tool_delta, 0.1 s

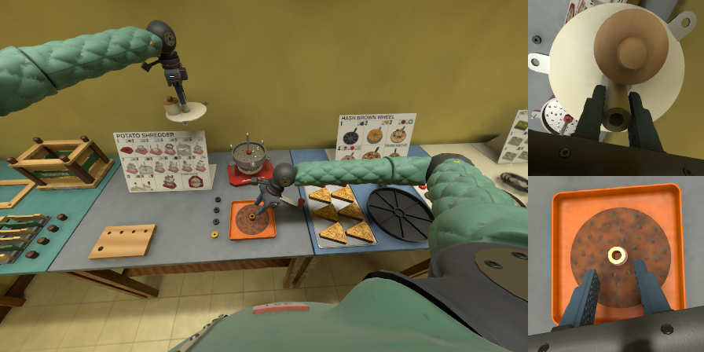R -23 650 402, -47 87 -12, -24 0 97, 38. L -342 337 739, 0 100 0, -24 0 97, 24. Base. Head -14 47. Camera 738, 0 74 67, 100 0 0

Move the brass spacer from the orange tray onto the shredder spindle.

R500500509 L500500499500500500476 B500500500
